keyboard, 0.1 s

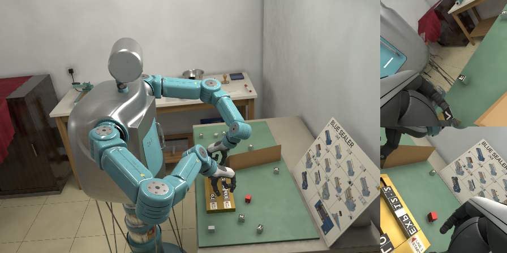R 52 805 932, 0 100 -2, 96 0 30, 22, tips 16 21 124, 15 73 125, 6 43 73. L 37 837 1156, -3 100 2, 94 4 -33, 7, tips 15 -31 124, 16 -62 125, 7 -44 68. Base. Camera 912, -5 48 87, 100 10 0

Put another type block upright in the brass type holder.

R> d16 s18 q6 middle 0 1 1 L> d6 f1 s15 q5 j2 x7 middle 0 0 -2
